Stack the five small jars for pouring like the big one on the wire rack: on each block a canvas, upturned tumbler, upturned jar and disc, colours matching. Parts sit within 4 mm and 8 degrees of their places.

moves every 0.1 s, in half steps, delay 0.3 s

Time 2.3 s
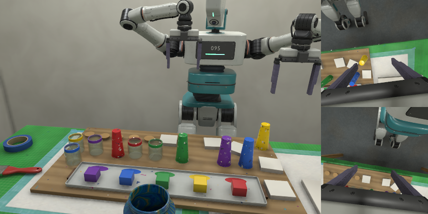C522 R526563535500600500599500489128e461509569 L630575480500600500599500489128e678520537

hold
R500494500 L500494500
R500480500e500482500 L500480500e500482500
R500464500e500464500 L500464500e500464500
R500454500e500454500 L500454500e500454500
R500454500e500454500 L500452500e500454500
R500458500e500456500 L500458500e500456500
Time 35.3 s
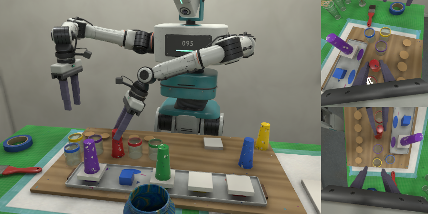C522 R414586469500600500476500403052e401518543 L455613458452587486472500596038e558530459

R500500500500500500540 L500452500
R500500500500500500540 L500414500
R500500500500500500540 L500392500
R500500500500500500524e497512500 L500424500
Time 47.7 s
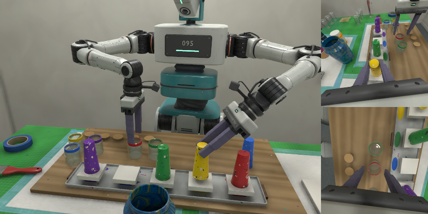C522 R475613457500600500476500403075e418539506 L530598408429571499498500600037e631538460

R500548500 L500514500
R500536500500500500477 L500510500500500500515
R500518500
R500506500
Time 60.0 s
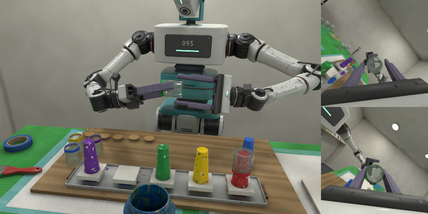C522 R512557441597477490479450416056e424579519 L511558439401487501512413549075e644557474

hold
hold
R499498502500500500518 L500500500500500500493
hold
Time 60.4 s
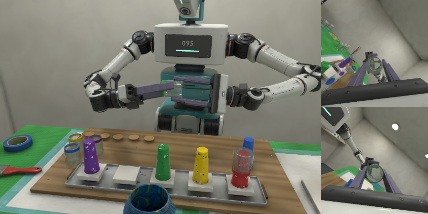C522 R512557441597478490479450416056e424579519 L510558440401487501512413549057e643558473

L500502500500500500504
L501502498
hold
hold
R497502500 L500498500
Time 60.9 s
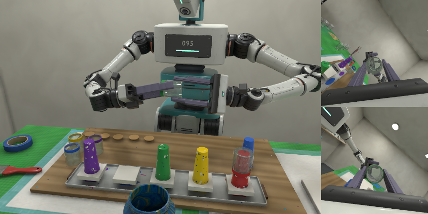C522 R512557441597478490479450416073e424579519 L510558440401487501512413548057e643558473

R480500503 L510498497
R457502511502500501500 L522500494
R426514523506502512500 L543504484496502495500e523472512
R405530535511506525489 L555508475494504488500e526454509
R407546544516510536500 L532518469486508475500
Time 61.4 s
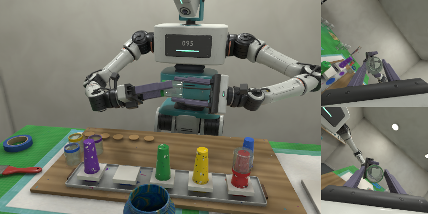C522 R510557441597477490479450416074e423578520 L510558439401487501512413549057e643558473

R419560547520512544500 L501528464480512463500
R426568548522514548500 L481532464476514455500
R432572550524514549500 L475532467475512452500
R437574553524514552500 L471530469474512451500
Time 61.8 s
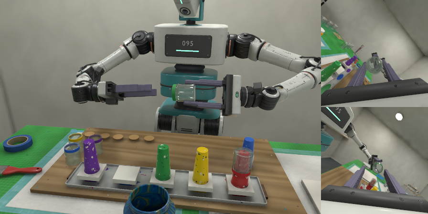C522 R492563448599495484483454413064e411570533 L519560434400497505505415553057e647549474

R438574551526514553500 L471530472474514451500
R436572550526514553500 L472528474474514451500
R436572550526514553500 L473526473472514450500
R437572553526514553500 L473526473471514452500
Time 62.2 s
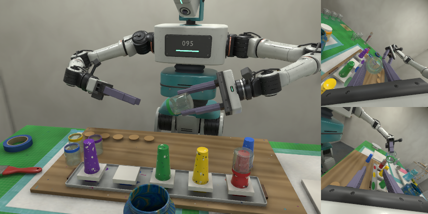C522 R477579459591535476489464407063e401555549 L514567427406533512484429568057e637535464

R436570555526514553500 L473526473472514453500e400426484
R433570555524514552500 L476526472474514451500
R429570557524514552500 L476524472474512451500
R427568560524514552500 L476526472474512457500
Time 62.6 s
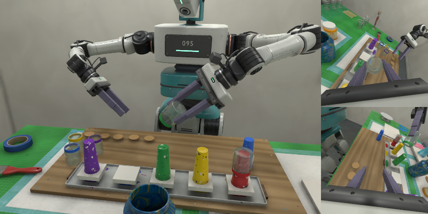C522 R463594470566571477489479403063e399545558 L508573421427567511470453583057e618519457

R427568560524514552500 L479528475477512461500
R436570555522514545500 L485528479482510467500
R446568545519512538500 L491528486486508475500
R466552530513508527500 L497522493491504486500
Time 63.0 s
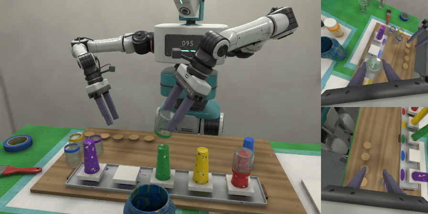C522 R448610483532594487484492402063e399542561 L503579415456590502468482593057e594507456

R486532512505504516500 L500512497493502493500
R496516505
R499506502502500501500 L499500502
hold
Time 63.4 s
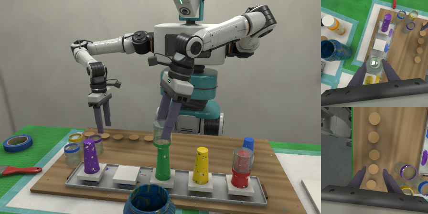C522 R436623493503600499477499403063e399546559 L501585412474596494471498596057e580507457

hold
R501504498 L502516501
R501510498 L502534501
R500516500 L503548500
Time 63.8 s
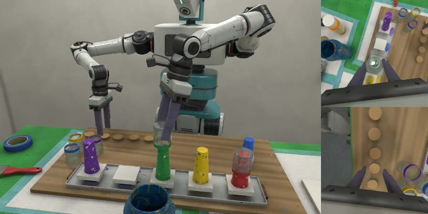C522 R436626493500600500476500403063e399547558 L501585412475597492472500596057e579506458

R500520500 L503552500
R502520501 L502556501
R502518501 L500552500
R500514500 L502542501
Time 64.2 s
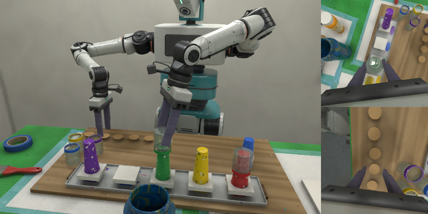C522 R436627493500600500476500403063e399548558 L501592412475597492472500596057e579509457

R500510500500500500479 L500526500500500500515
L500512500
hold
hold
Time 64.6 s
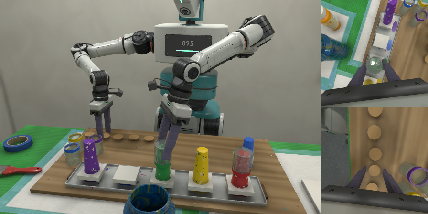C522 R436631493500600500476500403063e400549557 L501603412475597492472500596057e579515455

hold
hold
R500498500500500500496
R501486498e499490494 L500490500
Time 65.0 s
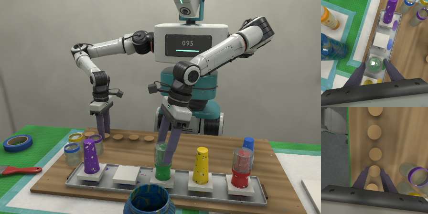C522 R436632493500600500476500403045e400549557 L501605412475597493472500596072e578516455

R505470494 L502478501e501482506
R522446474 L514454505502504501500
R541428451 L526438512500510503500
R557430428 L554440521501516506500
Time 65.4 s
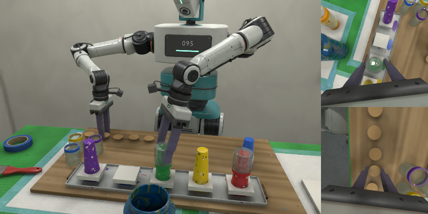C522 R436630493500600500476500403045e399548557 L501603412475597493472500596072e578515455

R571442413 L575454530503522507483
R578452406 L590472533501524508500
R579458404 L595486536501526508500
R580460403 L595498539503528510500
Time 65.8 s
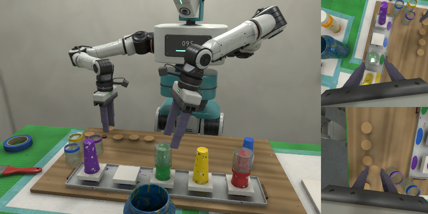C522 R446616481501600500476500403045e401551545 L510591415472596495480499598072e588508456

R580460403e565474386 L595506539503528510500e607516523
R580458403e572460394 L596512538503530510500
R579458401e576450405 L595514539503530510500
R578460403e585452413 L595518539504530508500
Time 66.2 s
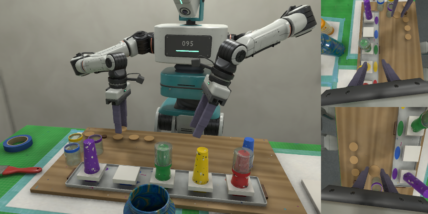C522 R463607460501600501476501403045e412555517 L530589423464593502500498600055e613506459

R578460403e592456424 L597518540503528507500
R575462406e601462432 L598516539501528508500
R572462411e604466445 L596516538501528508500
R566468419 L590518536503524507500
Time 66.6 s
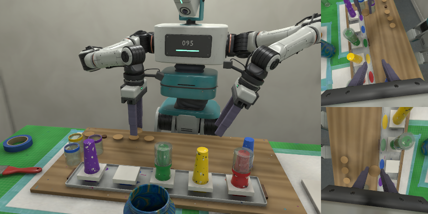C522 R480597439500600501476501403045e429545496 L551592432459591511522498597055e634513467

R557476428 L581520534504522505500
R545490441 L563526526502516504500
R534504453 L543530516500512503500
R518514471 L523524509
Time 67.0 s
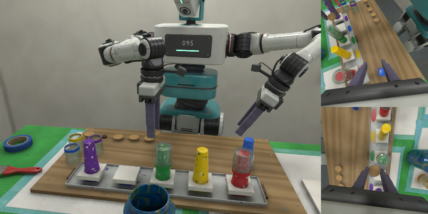C522 R496590421500600501476501403045e453537483 L571596440456588520540500591055e650521478

R507516487 L508516503500504500500e503512502
R501510496 L500508500e500514497
Le498508496
hold
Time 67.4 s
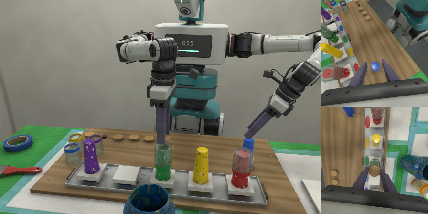C522 R502590412500600500476500403045e470533480 L579601443456587524547500588055e656526483

hold
R499506502 L500514500
R500512500 L500528500
R500516500 L500538500
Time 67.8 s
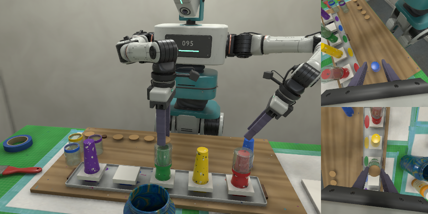C522 R502591412500600500476500403045e470534479 L579602443456587524548500588055e656527483

R502516501 L500540500
R500514500 L500534500
R500510500500500500516 L500526500500500500478
L500514500
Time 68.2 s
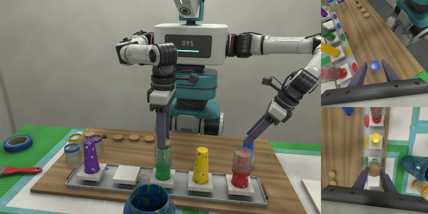C522 R502594412500600500476500403045e470535479 L579608443456587524548500588055e655529482

hold
hold
L500496500
R500490500 L498476499
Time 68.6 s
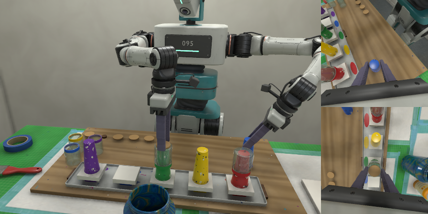C522 R502595412500600500476500403059e469536480 L579613443456587524548500588038e654530481

R494478501 L494450498500498500495
R476462510500502500500 L481416496500494500500e501472506
R450454518500506500500 L463390490500492500500e492462497
R422466530500510500500 L436386486500490500500e477456481
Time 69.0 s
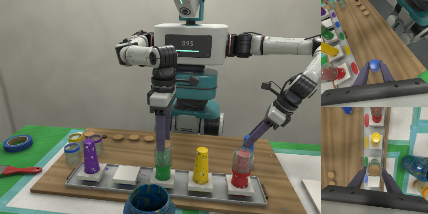C522 R502594412500600500476500403061e469536479 L579609443456587524548500588037e655530481

R401486537500514500515 L415398481501488498500
R393502541500516500500 L397414475502486501500
R392508543503518500500 L385428471500486503500
R391512542503518500500 L379444469499486502500
